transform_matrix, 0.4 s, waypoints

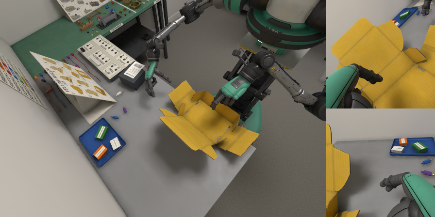R 526 -267 904, -2 70 -71, 100 -2 -5, 96, tips 15 -12 123, 24 106 124, 6 106 125, -10 40 66, -21 39 59. L 407 11 931, 18 -2 -98, -96 20 -18, 91, tips 15 5 124, 23 -98 127, 6 -103 125, -10 -40 66, -22 -39 60. Base. Camera 802 144 1559, -26 -42 -87, -72 69 -12
right matrix: 0.052 0.998 -0.019 0.526 0.710 -0.024 0.704 -0.267 0.702 -0.050 -0.710 0.904; gripper: 0.096; thumb: 0.015 -0.012 0.123; index: 0.024 0.106 0.124; middle: 0.006 0.106 0.125; ring: -0.010 0.040 0.066; little: -0.021 0.039 0.059
left matrix: -0.201 -0.962 0.182 0.407 -0.979 0.201 -0.020 0.011 -0.017 -0.183 -0.983 0.931; gripper: 0.091; thumb: 0.015 0.005 0.124; index: 0.023 -0.098 0.127; middle: 0.006 -0.103 0.125; ring: -0.010 -0.040 0.066; little: -0.022 -0.039 0.060
base: 0.000 0.000 0.000

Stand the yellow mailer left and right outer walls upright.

right ring: -0.010 0.040 0.065; little: -0.021 0.038 0.058
left matrix: -0.137 -0.962 0.236 0.393 -0.990 0.138 -0.011 0.013 -0.022 -0.236 -0.972 0.908; gripper: 0.056; thumb: 0.015 -0.018 0.124; index: 0.023 -0.087 0.126; middle: 0.006 -0.082 0.125
